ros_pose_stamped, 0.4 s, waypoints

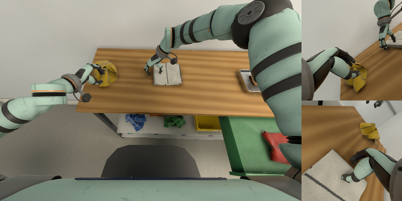R 556 -20 867, 0 -18 -98, -1 98 -18, 45, tips 12 10 104, 18 68 105, 3 69 105. L 448 212 962, 39 -29 -87, -90 10 -43, 24, tips 13 -21 104, 18 -57 105, 3 -58 105. Base. Head 0 55. Camera 125 2 1356, 47 0 -88, 0 -100 0
right_pose: {position: {x: 0.5558, y: -0.0204, z: 0.8671}, orientation: {x: 0.004, y: -0.996, z: 0.088, w: 0.001}}
right_gripper: {position: 0.0454}
right_thumb: {thumb_x: 0.0123, thumb_y: 0.0104, thumb_z: 0.1044}
right_index: {index_x: 0.0175, index_y: 0.0681, index_z: 0.1052}
right_middle: {middle_x: 0.0033, middle_y: 0.0687, middle_z: 0.1052}
left_pose: {position: {x: 0.4480, y: 0.2120, z: 0.9623}, orientation: {x: -0.626, y: 0.738, z: -0.246, w: 0.056}}
left_gripper: {position: 0.0241}
left_thumb: {thumb_x: 0.0126, thumb_y: -0.0208, thumb_z: 0.1041}
left_index: {index_x: 0.0179, index_y: -0.0573, index_z: 0.1049}
left_middle: {middle_x: 0.0033, middle_y: -0.0577, middle_z: 0.1050}
base: {forward: 0.0000, left: 0.0000, turn_left: 0.000}
head: {pan: 0.001, tilt: 0.959}

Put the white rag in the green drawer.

right_pose: {position: {x: 0.5561, y: -0.0225, z: 0.8665}, orientation: {x: 0.004, y: -0.996, z: 0.088, w: 0.001}}
right_gripper: {position: 0.0458}
right_thumb: {thumb_x: 0.0124, thumb_y: 0.0101, thumb_z: 0.1044}
right_index: {index_x: 0.0175, index_y: 0.0692, index_z: 0.1053}
right_middle: {middle_x: 0.0033, middle_y: 0.0690, middle_z: 0.1052}
left_pose: {position: {x: 0.4491, y: 0.2099, z: 0.9616}, orientation: {x: -0.626, y: 0.738, z: -0.246, w: 0.056}}
left_gripper: {position: 0.0240}
left_thumb: {thumb_x: 0.0127, thumb_y: -0.0209, thumb_z: 0.1039}
left_index: {index_x: 0.0179, index_y: -0.0574, index_z: 0.1047}
head: {pan: -0.001, tilt: 0.959}
